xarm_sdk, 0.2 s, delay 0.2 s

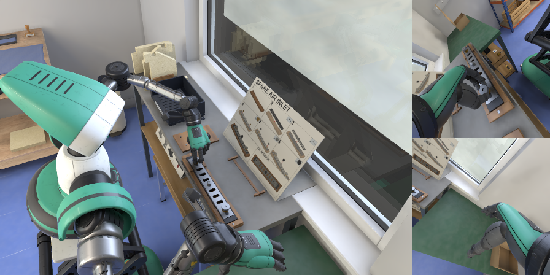R 329 -497 333, 0 0 -100, 100 0 0, 96, tips 15 -12 123, 21 106 124, 4 106 125, -13 107 122, -28 104 102. L 441 93 53, 2 0 -100, 6 100 0, 17, tips 19 -31 124, 24 -65 126, 5 -61 125, -10 -43 56, -22 -42 51. Base. Camera 123 -771 981, 29 69 -67, 92 -39 0
right.set_servo_cartesian([329.3, -497.4, 332.9, -179.9, 0.0, 90.0])
right.set_gripper_position(850)
right.move_thumb(14.9, -12.0, 123.1)
right.move_index(21.1, 105.6, 124.2)
right.move_middle(3.9, 106.3, 125.3)
right.move_ring(-12.6, 106.7, 121.6)
right.move_little(-28.2, 104.3, 102.2)
left.set_servo_cartesian([441.4, 93.4, 52.8, 179.9, 1.1, 176.4])
left.set_gripper_position(147)
left.move_thumb(18.8, -31.5, 123.6)
left.move_index(24.5, -64.7, 125.6)
left.move_middle(4.6, -61.4, 124.6)
left.move_ring(-10.1, -42.9, 56.1)
left.move_little(-22.1, -42.0, 51.0)
base.move(0.0, 0.0, 0.0)

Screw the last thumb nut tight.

right.set_servo_cartesian([328.8, -497.5, 333.0, -180.0, 0.0, 89.9])
left.set_servo_cartesian([440.8, 93.2, 57.6, 180.1, 1.0, 184.7])
left.set_gripper_position(191)
left.move_thumb(18.9, -28.6, 123.8)
left.move_index(25.1, -66.5, 125.5)
left.move_middle(4.5, -64.4, 124.7)
left.move_ring(-10.6, -42.4, 55.7)
left.move_little(-21.6, -41.9, 50.7)
